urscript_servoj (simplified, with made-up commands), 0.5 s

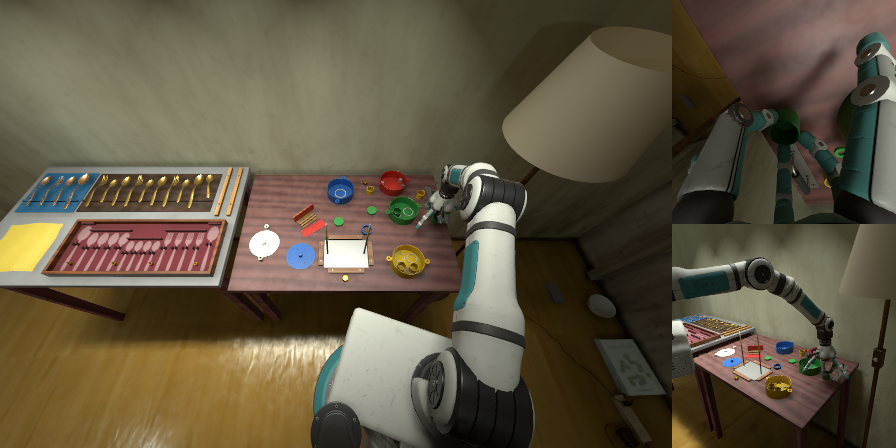R joints -1 75 57 -8 48 -25, 742 -12 63, 1 -10 -99, 85 52 -5, 35, tips 0 -25 147, 106 -34 135, 15 21 147, -15 21 147, -106 -34 135. Torso joints 775. Base. Camera 11 209 968, 51 17 -84, 32 -95 0
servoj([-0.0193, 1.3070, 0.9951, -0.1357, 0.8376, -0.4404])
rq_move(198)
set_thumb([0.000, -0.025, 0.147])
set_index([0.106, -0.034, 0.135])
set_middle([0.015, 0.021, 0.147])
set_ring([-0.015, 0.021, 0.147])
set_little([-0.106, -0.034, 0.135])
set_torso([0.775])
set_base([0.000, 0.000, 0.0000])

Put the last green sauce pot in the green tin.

servoj([-0.1284, 1.2449, 0.9965, -0.1682, 0.8703, -0.6248])
rq_move(222)
set_thumb([0.000, -0.021, 0.145])
set_index([0.100, -0.032, 0.140])
set_middle([0.012, 0.016, 0.145])
set_ring([-0.013, 0.018, 0.145])
set_little([-0.104, -0.034, 0.137])
